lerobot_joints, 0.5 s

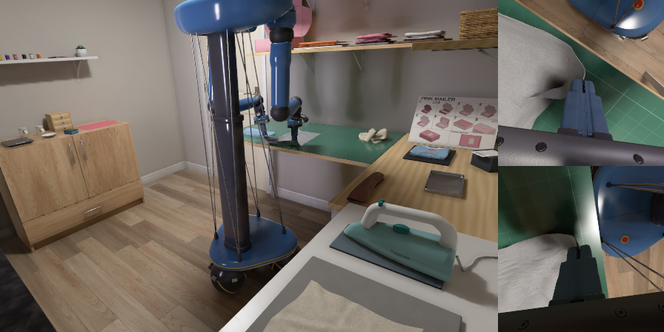R joints -18 -14 110 1 -99 -72, 325 -132 862, -5 0 -100, -100 0 5, 2. L joints -14 -16 111 11 -93 36, 326 107 863, -1 -20 -98, -36 91 -18, 1. Torso joints 786. Base. Camera -1202 -1094 1380, 70 62 -36, 65 -76 -6
{"right_j1.pos": -17.9, "right_j2.pos": -13.6, "right_j3.pos": 109.6, "right_j4.pos": 1.2, "right_j5.pos": -98.8, "right_j6.pos": -71.8, "right_grip.pos": 2, "left_j1.pos": -14.3, "left_j2.pos": -15.7, "left_j3.pos": 110.8, "left_j4.pos": 11.3, "left_j5.pos": -92.8, "left_j6.pos": 36.4, "left_grip.pos": 1, "t1.pos": 785.7, "forward.pos": 0.0, "left.pos": 0.0, "turn_left.pos": 0.0}

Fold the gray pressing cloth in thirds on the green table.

{"right_j1.pos": -18.3, "right_j2.pos": -13.9, "right_j3.pos": 115.6, "right_j4.pos": -0.3, "right_j5.pos": -100.0, "right_j6.pos": -71.6, "right_grip.pos": 5, "left_j1.pos": -9.2, "left_j2.pos": -15.0, "left_j3.pos": 114.7, "left_j4.pos": 16.8, "left_j5.pos": -96.1, "left_j6.pos": 51.4, "left_grip.pos": 0, "t1.pos": 785.7, "forward.pos": 0.1, "left.pos": 0.2, "turn_left.pos": 0.0}
